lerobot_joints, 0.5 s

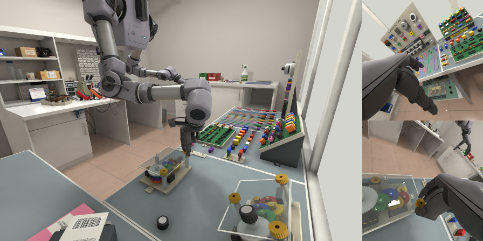R joints 13 19 81 53 -108 -110, 397 -320 87, 2 0 -100, -40 91 -1, 21, tips 15 28 124, 22 65 125, 5 63 126, -11 40 66, -27 37 59. L joints -46 20 133 -4 -36 23, 290 320 190, 24 0 -97, -97 0 -24, 96, tips 15 12 123, 26 -105 124, 5 -106 125, -16 -106 122, -40 -102 103. Torso joints 575. Base. Camera 503 -867 391, -22 92 -31, 97 22 -1
{"right_j1.pos": 12.5, "right_j2.pos": 18.6, "right_j3.pos": 80.9, "right_j4.pos": 52.6, "right_j5.pos": -108.2, "right_j6.pos": -110.1, "right_grip.pos": 22, "right_thumb_x.pos": 15.3, "right_thumb_y.pos": 28.1, "right_thumb_z.pos": 124.5, "right_index_x.pos": 22.1, "right_index_y.pos": 65.3, "right_index_z.pos": 125.4, "right_middle_x.pos": 5.0, "right_middle_y.pos": 63.5, "right_middle_z.pos": 125.7, "right_ring_x.pos": -11.3, "right_ring_y.pos": 40.3, "right_ring_z.pos": 65.8, "right_little_x.pos": -27.0, "right_little_y.pos": 37.4, "right_little_z.pos": 59.3, "left_j1.pos": -46.3, "left_j2.pos": 20.3, "left_j3.pos": 132.6, "left_j4.pos": -4.2, "left_j5.pos": -35.9, "left_j6.pos": 23.2, "left_grip.pos": 100, "left_thumb_x.pos": 15.0, "left_thumb_y.pos": 12.0, "left_thumb_z.pos": 123.1, "left_index_x.pos": 25.9, "left_index_y.pos": -105.4, "left_index_z.pos": 124.4, "left_middle_x.pos": 5.0, "left_middle_y.pos": -106.2, "left_middle_z.pos": 125.3, "left_ring_x.pos": -16.1, "left_ring_y.pos": -106.3, "left_ring_z.pos": 121.7, "left_little_x.pos": -39.7, "left_little_y.pos": -102.0, "left_little_z.pos": 103.2, "t1.pos": 575.0, "forward.pos": 0.0, "left.pos": 0.0, "turn_left.pos": 0.0}

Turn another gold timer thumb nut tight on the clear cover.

{"right_j1.pos": 0.5, "right_j2.pos": 24.8, "right_j3.pos": 93.6, "right_j4.pos": 60.4, "right_j5.pos": -84.5, "right_j6.pos": -76.2, "right_grip.pos": 3, "right_thumb_x.pos": 17.0, "right_thumb_y.pos": 49.0, "right_thumb_z.pos": 117.5, "right_index_x.pos": 21.0, "right_index_y.pos": 55.5, "right_index_z.pos": 122.5, "right_middle_x.pos": 5.0, "right_middle_y.pos": 54.1, "right_middle_z.pos": 121.0, "right_ring_x.pos": -11.3, "right_ring_y.pos": 40.4, "right_ring_z.pos": 62.8, "right_little_x.pos": -27.0, "right_little_y.pos": 37.4, "right_little_z.pos": 57.3, "left_j1.pos": -46.3, "left_j2.pos": 20.5, "left_j3.pos": 132.6, "left_j4.pos": -4.2, "left_j5.pos": -35.9, "left_j6.pos": 23.4, "left_grip.pos": 100, "left_thumb_x.pos": 15.0, "left_thumb_y.pos": 11.9, "left_thumb_z.pos": 123.1, "left_index_x.pos": 25.9, "left_index_y.pos": -105.4, "left_index_z.pos": 124.4, "left_middle_x.pos": 5.0, "left_middle_y.pos": -106.2, "left_middle_z.pos": 125.3, "left_ring_x.pos": -16.1, "left_ring_y.pos": -106.3, "left_ring_z.pos": 121.7, "left_little_x.pos": -39.7, "left_little_y.pos": -102.0, "left_little_z.pos": 103.2, "t1.pos": 575.0, "forward.pos": 0.1, "left.pos": 0.0, "turn_left.pos": 0.0}
